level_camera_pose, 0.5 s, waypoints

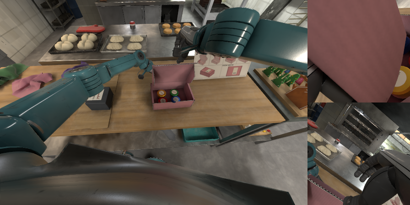R 98 229 383, -13 91 38, -4 -39 92, 45, tips 15 17 124, 21 77 125, 4 77 125. L 59 488 479, 21 98 -2, -97 21 -12, 96, tips 17 8 123, 21 -106 124, 4 -106 125. Base. Camera 542, 0 83 55, 100 0 0
R524557346487591538496461592045t500500500i500500500m500500500 L515622370521598498403521488096t500500500i500500500m500500500 B500500500

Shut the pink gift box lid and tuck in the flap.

R524560356482598501494498600044
